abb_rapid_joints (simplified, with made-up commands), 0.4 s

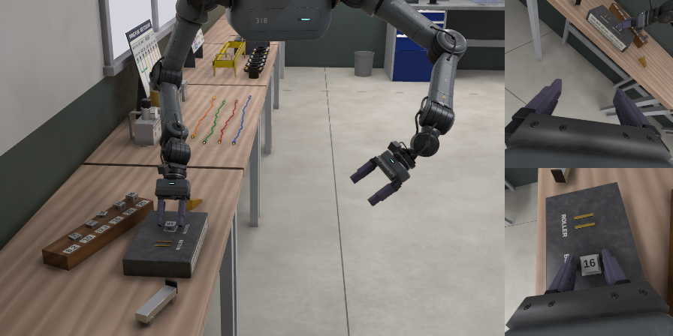R joints -28 21 -1 98 2 -33 -151, 379 -390 72, 62 -16 -76, -25 -97 0, 48. L joints 48 47 -83 77 -38 28 -137, 460 155 168, 0 -80 -60, -94 -20 27, 94. Torso joints 695. Base. Camera 1989 -425 871, -92 16 -37, 17 99 0
T_ROB_R: MoveAbsJ [-27.8,20.7,-0.6,98.4,1.5,-33.0,-150.5], v10, fine, tool0;
T_ROB_R: g_MoveTo 47.8;
T_ROB_L: MoveAbsJ [47.6,46.8,-82.7,77.3,-38.2,28.4,-136.6], v10, fine, tool0;
T_ROB_L: g_MoveTo 94.0;
Set_torso [695.0];
Set_base [0.0,0.0,0.0];

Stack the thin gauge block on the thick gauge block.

T_ROB_R: MoveAbsJ [-33.9,23.9,4.3,105.0,-2.9,-34.4,-146.0], v150, fine, tool0;
T_ROB_L: MoveAbsJ [47.6,46.8,-82.7,77.3,-38.1,28.3,-136.6], v10, fine, tool0;
Set_base [-0.1,-0.1,0.0];
